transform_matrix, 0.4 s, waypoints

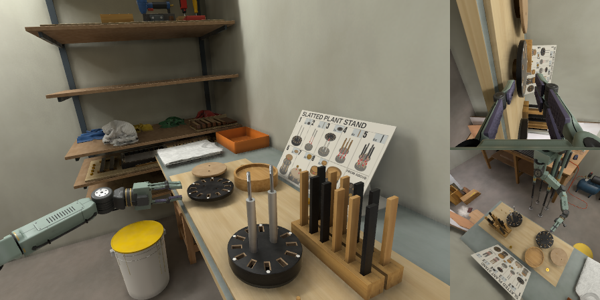R 656 549 857, 99 1 -10, 10 0 99, 38. Base. Camera 631 -311 1272, 24 92 -31, 96 -28 -9
matrix: -0.011 0.101 0.995 0.656 1.000 0.002 0.011 0.549 -0.001 0.995 -0.101 0.857; gripper: 0.038
base: 0.000 0.000 0.000

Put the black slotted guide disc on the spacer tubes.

matrix: -0.014 0.103 0.995 0.661 1.000 -0.002 0.014 0.550 0.003 0.995 -0.103 0.849
base: 0.000 -0.001 0.000
